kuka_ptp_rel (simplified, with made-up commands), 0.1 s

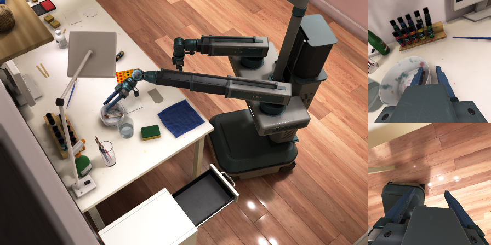R joints 14 26 2 0 -90 -14, 466 -275 677, 0 0 -100, 0 -100 0, 80. L joints -22 165 162 -50 -50 50, 919 -27 798, 81 31 -49, 25 -95 -18, 33. Torso joints 427. Camera 805 1230 2432, -14 -54 -83, -97 22 1

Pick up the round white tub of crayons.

L: PTP_REL {A1 0.46, A2 1.7, A3 1.7, A4 1.12, A5 0.29, A6 -0.46}
L: GRIP(25.2)
